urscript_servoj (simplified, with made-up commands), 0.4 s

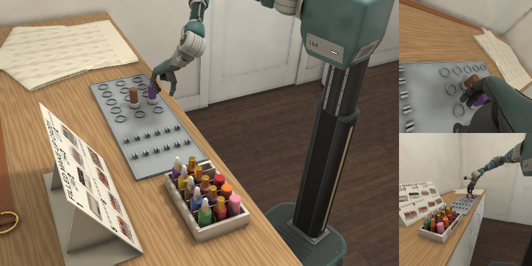R joints 95 82 -123 123 40 -83 119, 406 -400 137, -1 0 -100, 42 -91 0, 38, tips 15 21 124, 24 73 126, 6 74 126, -10 40 66, -22 39 60. Torso joints 819. Base. Camera 1141 661 913, -52 -61 -60, -77 64 2
servoj([1.6628, 1.4252, -2.1445, 2.1527, 0.6948, -1.4456, 2.0775])
rq_move(155)
set_thumb([0.015, 0.021, 0.124])
set_index([0.024, 0.073, 0.126])
set_middle([0.006, 0.074, 0.126])
set_ring([-0.010, 0.040, 0.066])
set_little([-0.022, 0.039, 0.060])
set_torso([0.819])
set_base([0.000, 0.000, 0.0000])

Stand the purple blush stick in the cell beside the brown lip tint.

servoj([1.6420, 1.6655, -2.0935, 2.0287, 0.6594, -1.2457, 1.7984])
rq_move(154)
set_base([0.000, 0.000, 0.0001])
